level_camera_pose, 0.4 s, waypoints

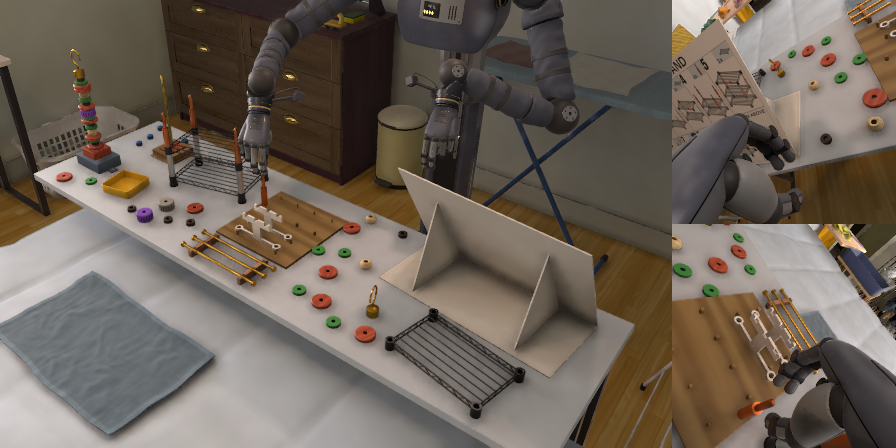R -191 854 1512, 0 100 0, -15 0 -99, 28, tips 15 25 124, 23 68 125, 6 68 125, -10 40 66, -21 39 60. L 247 806 1462, 0 100 0, 34 0 94, 28, tips 15 -25 124, 24 -68 125, 6 -68 125, -10 -40 66, -21 -39 60. Base. Camera 982, 0 57 82, 100 0 0
R452713628500600500485500401028t500500500i500500500m500500500r500500500l500500500 L562702616500600500534500594028t500500500i500500500m500500500r500500500l500500500 B500500500

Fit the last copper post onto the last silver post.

R452730628501600500485500401028 Lt499500500l499500499
